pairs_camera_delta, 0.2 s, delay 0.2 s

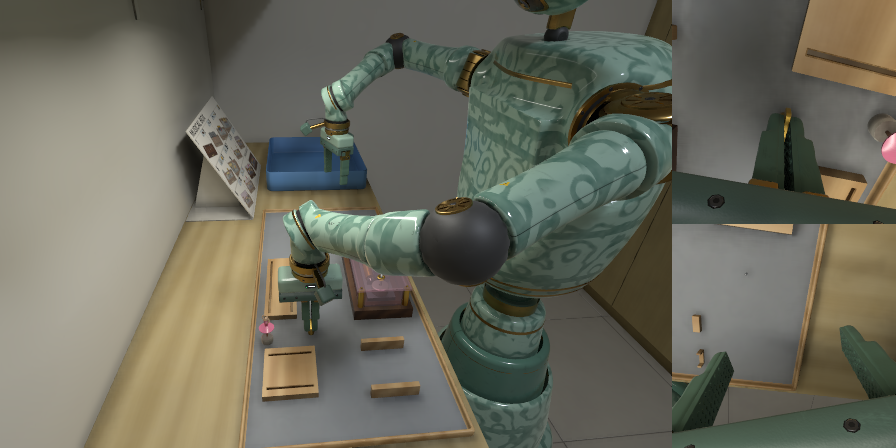R -1 -141 1122, -3 87 49, -45 -45 77, 88. L -48 189 755, -2 87 49, -99 4 -11, 3. Base. Camera 570, 3 -87 -49

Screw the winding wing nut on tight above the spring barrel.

R: position x=+0 y=+0 z=+0 | L: position x=+1 y=-8 z=-4 rotation rx=+0.0 ry=+0.1 rz=-0.1 grip=-3 | base forward=+0 left=+0 turn_left=+0.0
